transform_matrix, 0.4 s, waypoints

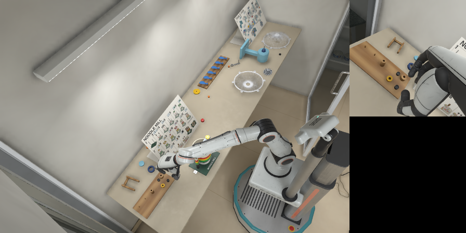R 607 436 141, -3 10 -99, 99 12 -2, 23, tips 23 35 154, 24 97 156, 9 62 105, -14 57 94, -30 56 85. Base. Camera 88 814 1527, 41 -44 -80, -85 -50 -16
matrix: -0.116 0.993 -0.029 0.607 0.988 0.118 0.101 0.436 0.103 -0.017 -0.994 0.141; gripper: 0.023; thumb: 0.023 0.035 0.154; index: 0.024 0.097 0.156; middle: 0.009 0.062 0.105; ring: -0.014 0.057 0.094; little: -0.030 0.056 0.085
base: 0.000 0.000 0.000

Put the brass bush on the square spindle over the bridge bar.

matrix: -0.250 0.968 -0.034 0.655 0.958 0.253 0.136 0.479 0.140 0.002 -0.990 0.047; thumb: 0.024 0.036 0.154; index: 0.023 0.097 0.157; middle: 0.008 0.061 0.105
